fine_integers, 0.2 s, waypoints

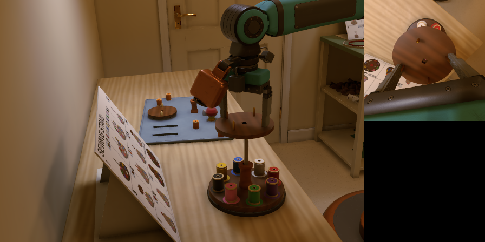R 665 -92 219, -1 0 -100, -39 92 0, 104. Camera 1229 634 601, -44 -81 -39, -87 50 -6
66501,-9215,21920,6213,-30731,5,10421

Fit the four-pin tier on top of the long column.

66590,-8636,21465,6215,-30750,-92,9497
